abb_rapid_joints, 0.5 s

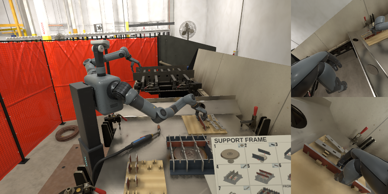R joints 35 32 -21 67 10 -72 60, 701 -390 53, -1 1 -100, 75 -66 -2, 14, tips 17 32 124, 25 62 125, 6 61 124, -13 40 67. L joints 74 101 -45 126 103 -69 28, 515 240 425, 0 -1 -100, -92 39 0, 45, tips 17 -16 123, 26 -78 125, 6 -77 125, -15 -78 121. Torso joints 807. Base. Camera -402 -1074 714, 58 75 -34, 78 -63 -5
T_ROB_R: MoveAbsJ [34.8,32.2,-21.1,66.8,10.4,-72.1,59.6], vmax, fine, tool0;
T_ROB_R: g_MoveTo 13.6;
T_ROB_R: Set_thumb [17.0,31.5,123.6];
T_ROB_R: Set_index [24.9,62.1,125.1];
T_ROB_R: Set_middle [5.6,61.2,124.3];
T_ROB_R: Set_ring [-13.1,40.3,66.7];
T_ROB_L: MoveAbsJ [74.3,100.5,-44.6,125.6,102.6,-68.9,28.1], vmax, fine, tool0;
T_ROB_L: g_MoveTo 44.9;
T_ROB_L: Set_thumb [17.2,-16.2,123.2];
T_ROB_L: Set_index [26.4,-77.8,124.6];
T_ROB_L: Set_middle [5.6,-77.3,124.8];
T_ROB_L: Set_ring [-15.4,-78.1,120.6];
Set_torso [807.4];
Set_base [0.0,0.0,0.0];

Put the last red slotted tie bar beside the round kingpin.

T_ROB_R: MoveAbsJ [34.7,32.2,-21.1,66.8,10.3,-72.0,59.6], vmax, fine, tool0;
T_ROB_R: g_MoveTo 3.1;
T_ROB_R: Set_thumb [17.0,37.6,123.6];
T_ROB_R: Set_index [24.2,57.1,124.3];
T_ROB_R: Set_middle [5.6,55.8,124.4];
T_ROB_R: Set_ring [-13.3,40.1,66.0];
T_ROB_L: Set_thumb [17.1,-16.3,123.2];
T_ROB_L: Set_index [26.6,-78.5,124.6];
T_ROB_L: Set_middle [5.6,-77.5,124.8];
T_ROB_L: Set_ring [-15.4,-78.1,120.4];
Set_base [0.2,0.0,0.0];
